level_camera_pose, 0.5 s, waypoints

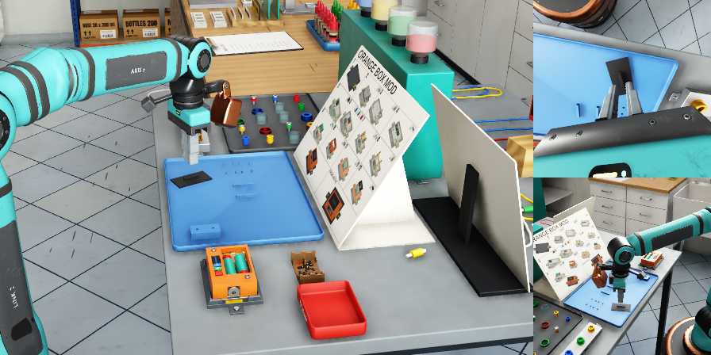R -160 695 1474, 0 100 0, -54 0 84, 15. Camera 756, 0 45 89, 100 -1 0
R460674618500600500446500584015

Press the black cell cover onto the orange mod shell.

R460678618500600500447500585015
